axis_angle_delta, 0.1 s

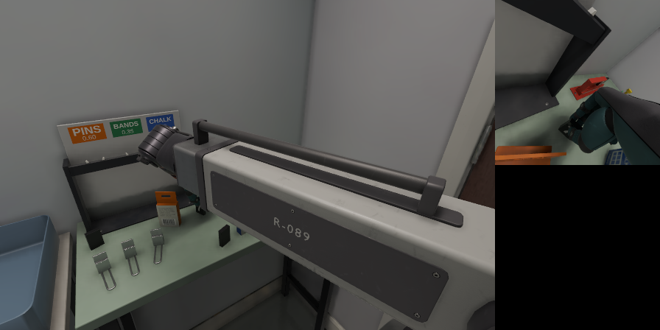R 625 66 53, 0 -1 -100, 49 -87 1, 5, tips 15 37 121, 23 58 122, 7 56 123, -8 29 70, -16 30 60. Base. Camera 84 252 424, 76 -48 -43, -54 -84 -1

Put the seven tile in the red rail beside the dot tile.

position: 0.4 -1.4 2.3; rotation: -0.02 -0.01 1.00 4.9; gripper: 0.0; thumb: 0.1 1.3 -0.5; index: -0.1 -0.6 -0.2; middle: -0.1 -0.8 -0.4; ring: 0.0 -0.1 -0.4; little: 0.0 0.0 -0.2
